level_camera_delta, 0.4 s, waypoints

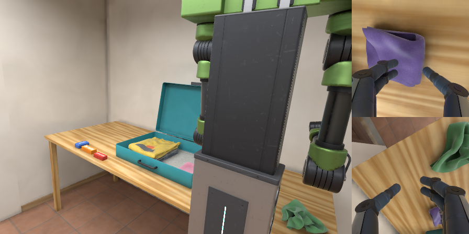R 735 434 922, 5 100 7, -82 8 -57, 38, tips 0 -28 146, 12 27 146, -12 27 146. L 456 574 1076, -10 99 8, 79 13 -59, 47, tips 0 33 146, 12 -32 147, -12 -32 147. Base. Camera 636, 1 23 97, 100 -6 0

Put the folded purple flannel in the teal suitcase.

R500500500500500500501t500501500i500500500m500500500 L505535497500500499501t500500500i500500500m500500500 B500500500
